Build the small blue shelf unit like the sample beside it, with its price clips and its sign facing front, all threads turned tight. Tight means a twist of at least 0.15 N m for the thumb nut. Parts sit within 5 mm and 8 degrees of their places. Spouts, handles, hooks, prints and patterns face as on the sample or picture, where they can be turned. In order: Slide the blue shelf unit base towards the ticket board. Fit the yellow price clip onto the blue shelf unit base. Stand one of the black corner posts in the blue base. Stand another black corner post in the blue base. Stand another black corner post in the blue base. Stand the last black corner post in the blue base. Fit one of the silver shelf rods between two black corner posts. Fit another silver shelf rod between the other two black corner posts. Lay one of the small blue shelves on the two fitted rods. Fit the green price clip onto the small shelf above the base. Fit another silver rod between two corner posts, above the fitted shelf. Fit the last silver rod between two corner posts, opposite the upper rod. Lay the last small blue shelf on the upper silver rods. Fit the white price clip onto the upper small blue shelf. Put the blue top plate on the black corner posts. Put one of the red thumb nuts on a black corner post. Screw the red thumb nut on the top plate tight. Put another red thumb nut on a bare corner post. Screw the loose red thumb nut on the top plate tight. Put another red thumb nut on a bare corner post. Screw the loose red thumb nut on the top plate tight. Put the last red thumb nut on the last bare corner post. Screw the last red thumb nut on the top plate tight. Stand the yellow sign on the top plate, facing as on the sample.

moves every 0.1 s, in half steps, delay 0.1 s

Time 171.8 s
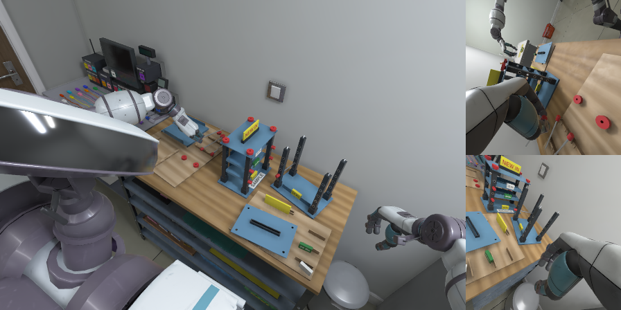C542 R628674353500600500504500600033t522531654i533584655m509584654e606604216 L472684484537584540429497571000t521457653i524428655m509444579e347635419

L529412437502502500500
L530418433501502502500
L535418432503500503500
L538420429
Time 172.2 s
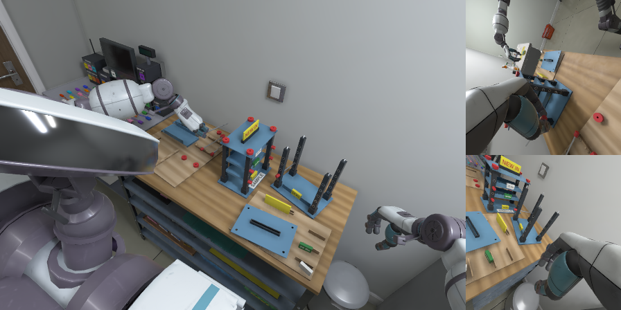C542 R628674353500600500504500600033t522531654i533584655m509584654e606604217 L479665470535584542430495571000t521457653i524428655m509444579e345628419

L540424425504500501500e515474514
L543430424503502503500e522472518
L545434422503502503500
L549442417503500503500
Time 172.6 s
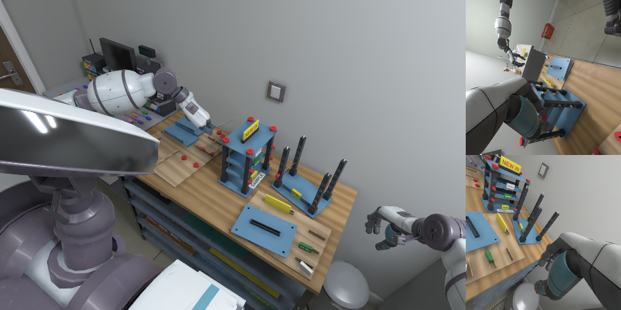C542 R628674353500600500504500600033t522531654i533584655m509584654e606604217 L487649455533583544429491570000t521457653i524428655m509444579e348623422

L551450416505500503500
L558458413505502503500
L560468412505502503500e565482530
L563480408505500503500e573482530
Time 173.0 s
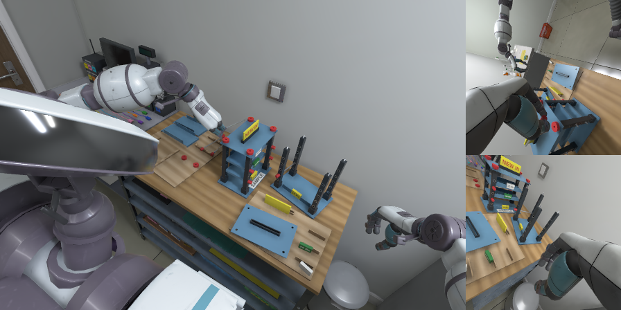C542 R627674353500600500504500600033t522531654i533584655m509584654e606604217 L498638437531582547430486570000t521457653i524428655m509444579e359619428

L565488409505500503500e582488528
L567500409505502503500e592494526
L568512412505502503500e597498523
L568524413505500503500e603504518
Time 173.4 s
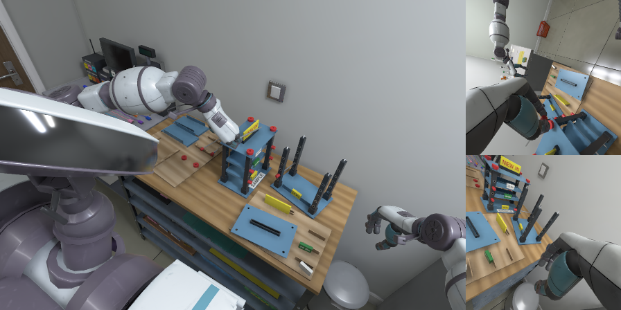C542 R628674353500600500504500600033t522531654i533584655m509584654e606604217 L512635417529581551431481570000t521457653i524428655m509444579e377616434

L569528418506500501500e604506513
L568542422506502501500
L565554427505502503500
L563562433505500503500
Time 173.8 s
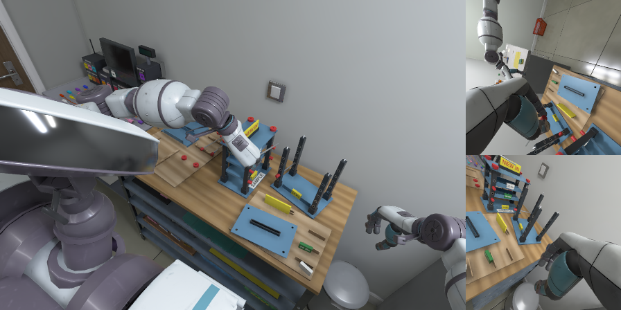C542 R628674353500600500504500600033t522531654i533584655m509584654e606604217 L527642400527580554431476569000t521457653i524428655m509444579e399618437

L562570441
L558580446504502501500
L552586453504502501500
L551588459504500501500e564546480
